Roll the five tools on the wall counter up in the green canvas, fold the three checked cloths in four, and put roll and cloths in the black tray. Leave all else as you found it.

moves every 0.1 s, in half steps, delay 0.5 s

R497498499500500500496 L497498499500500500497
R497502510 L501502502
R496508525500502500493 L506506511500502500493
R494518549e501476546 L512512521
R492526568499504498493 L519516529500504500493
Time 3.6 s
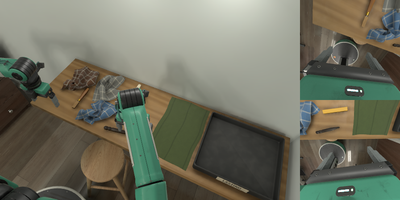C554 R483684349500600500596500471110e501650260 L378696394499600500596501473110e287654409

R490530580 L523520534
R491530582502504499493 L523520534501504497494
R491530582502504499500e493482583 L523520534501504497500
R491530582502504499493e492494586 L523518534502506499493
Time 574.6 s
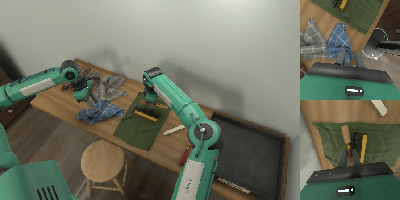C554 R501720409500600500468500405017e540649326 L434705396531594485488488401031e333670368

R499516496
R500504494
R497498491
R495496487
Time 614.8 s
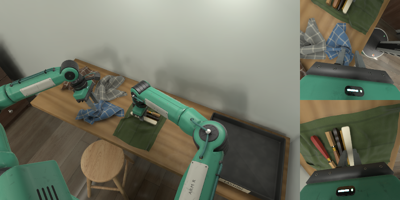C554 R489727392500600500457500410019e547647322 L434705396531594485488488401031e333670368

hold
hold
R501488497
R501478497501500502497
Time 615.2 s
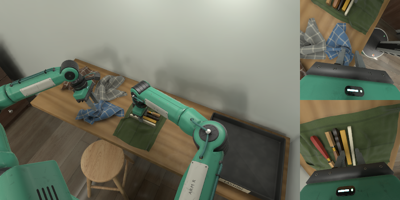C554 R489727392500600500457500410034e547647322 L434705396531594485488488401031e333670368

R502472499
R504474505500496500500
R515482524501490497500
R524492545500486500500
R534498560500484500500
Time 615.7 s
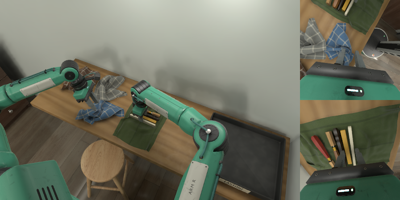C554 R489725392500600500457500410033e547646322 L434705396531594485488488401031e333670368

R536500568500484500497
R531500557500484500500
R523500541502486499500
R515508524
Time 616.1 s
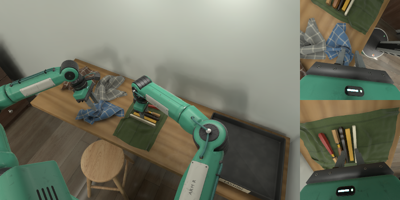C554 R491721396500600500461500408031e547646322 L434705396531594485488488401031e333670368

R509520514
R506530506
R503534503
R502528499
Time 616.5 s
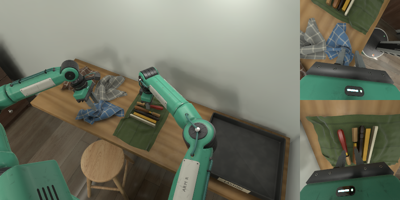C554 R497721409500600499472499404028e540651326 L434705396531594485488488401031e333670368

R501518497
R501508496
hold
hold
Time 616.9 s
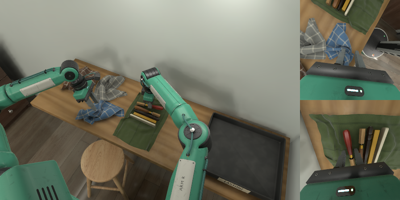C554 R499727413500600500473500404028e536656328 L434705396531594485488488401031e333670368

hold
R501498497500500500495
hold
hold
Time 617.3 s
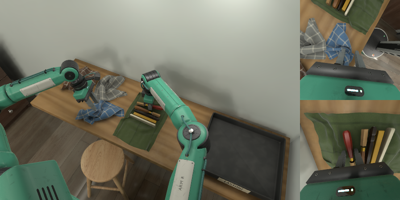C554 R499730413500600500473500404028e536658328 L434705396531594485488488401031e333670368

R501498496500500500495
hold
R501498497500500500495
hold
R499498496500500500495
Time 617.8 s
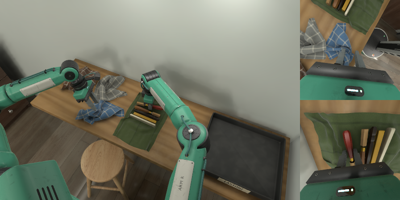C554 R499730413500600500473500404023e536658328 L434705396531594485488488401031e333670368

hold
hold
hold
R501484497
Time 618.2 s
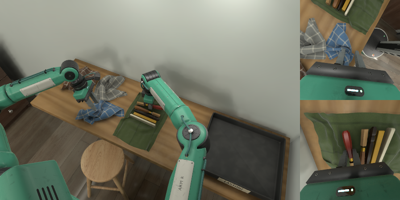C554 R499730413500600500474500404017e536658328 L434705396531594485488488401031e333670368

R501470497
R501458496
R500456494
R496466489500502500500
R492482477500506500500
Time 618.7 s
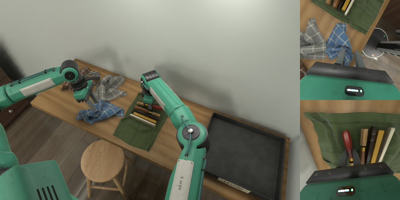C554 R499730413500600500474500404017e536658328 L434705396531594485488488401031e333670368

R483492457500510500500
R474494437501512502500e536474483
R465496419501512502500
R463496411500512500500
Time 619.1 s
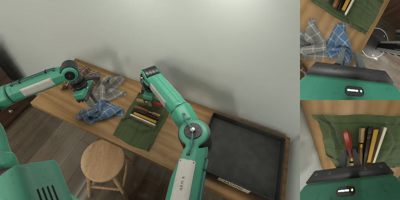C554 R499722412500600500473500404017e537653327 L434705396531594485488488401031e333670368

R463496418500512500500
R469498428500512500500
R478506450498510501500
R488514470498506501500
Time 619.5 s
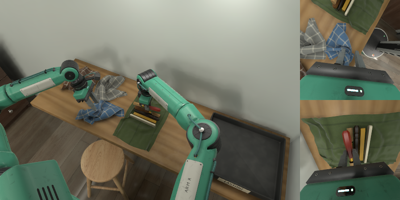C554 R495721402500600500467500406017e542649325 L434705396531594485488488401031e333670368

R492530484
R496542489
R497536492
R501522496
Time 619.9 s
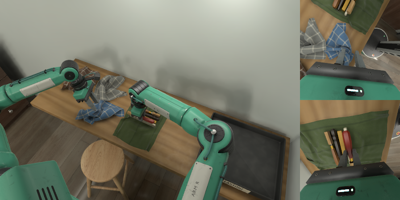C554 R487721386501600500458501409017e550643320 L434705396531594485488488401031e333670368

R502508499
R503502503
R504498505
R506498504
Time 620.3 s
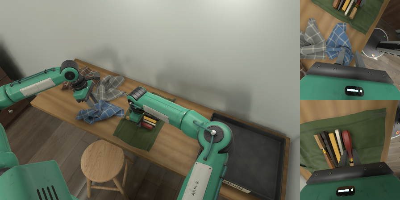C554 R486728384500600499457500410017e550646321 L434705396531594485488488401031e333670368

R506498504
R503498503
R503498501
hold
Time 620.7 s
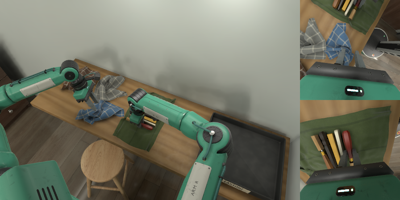C554 R486730384500600500457500410017e550648321 L434705396531594485488488401031e333670368

hold
hold
hold
hold
